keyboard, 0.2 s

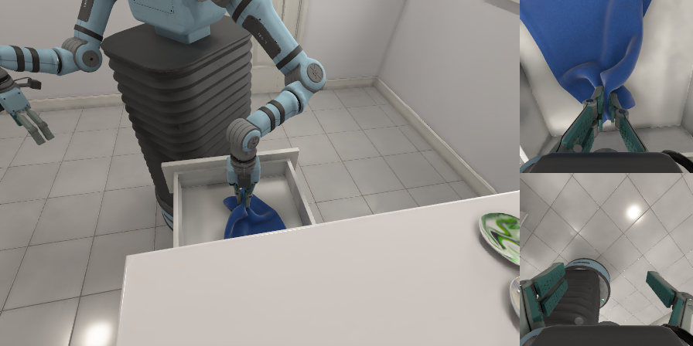R -653 534 635, 0 100 0, -84 0 55, 120. L -22 620 474, 0 100 -1, -99 0 -10, 8. Camera 1270, 3 73 68, 100 -4 0

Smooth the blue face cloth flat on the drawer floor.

L> d16 r3 q1 x1
